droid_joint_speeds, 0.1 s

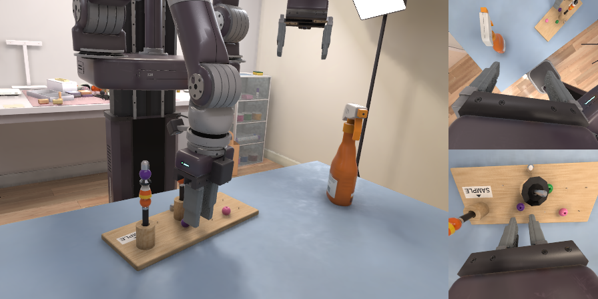R joints -4 65 3 79 -2 38 -14, 519 -157 46, -9 -3 -100, -34 94 1, 25. L joints 16 -5 14 127 35 38 91, 372 198 324, 28 -29 -92, -72 -69 0, 94. Torso joints 785. Base. Camera 971 -428 330, -78 55 -30, 56 83 6

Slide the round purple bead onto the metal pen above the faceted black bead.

[0.04, -0.01, 0.12, 0.14, -0.02, -0.25, -0.02, 0.73, 0.00, 0.00, 0.00, 0.00, 0.00, 0.00, 0.00, 0.00, 0.000, 0.000, 0.000, 0.00]
